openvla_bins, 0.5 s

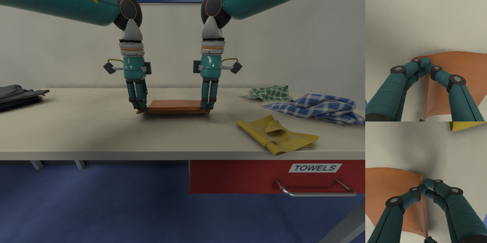R 74 -51 396, -1 85 52, -1 52 -85, 0, tips 0 -8 146, 12 4 148, -12 4 147. L -132 -50 401, -1 85 53, 1 -53 85, 0, tips 0 6 146, 12 1 145, -12 -5 148. Base. Head 0 26. Camera 975, 0 -90 -44

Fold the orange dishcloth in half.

125 148 84 128 126 127 0 128 128 128 128 128 128 128 128 128 126 148 82 129 126 127 1 128 128 128 128 128 128 128 128 128 128 128 128 128 128
